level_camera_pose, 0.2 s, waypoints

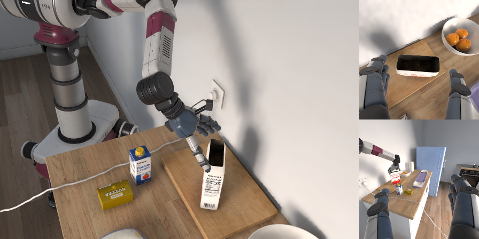R -603 477 943, 69 7 -72, -71 -10 -69, 126, tips 0 -75 145, 23 74 147, 0 74 147, -23 74 147. L 114 678 677, 65 76 -10, -14 0 -99, 126, tips 0 76 145, 23 -74 146, 0 -74 147, -23 -74 147. Camera 1812, 3 65 76, 100 -5 0
R349619486569507428429490431126t500500500i500500500m500500500r500500500 L529669419565576490486500401126t500500500i500500500m500500500r500500500

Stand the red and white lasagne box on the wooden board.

L531677419i500501500
